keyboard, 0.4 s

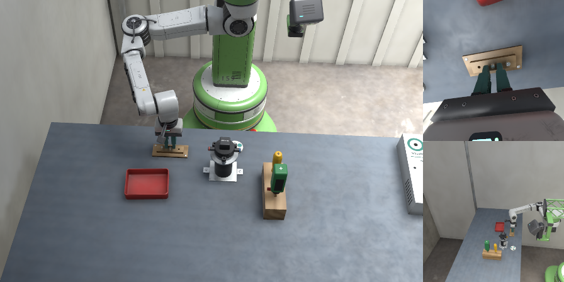R -128 1447 1132, 0 100 0, -100 1 4, 17. Base. Camera 2344, 1 78 62, 100 -2 0

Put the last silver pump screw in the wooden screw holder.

> d25 r46 w20 k4 e8
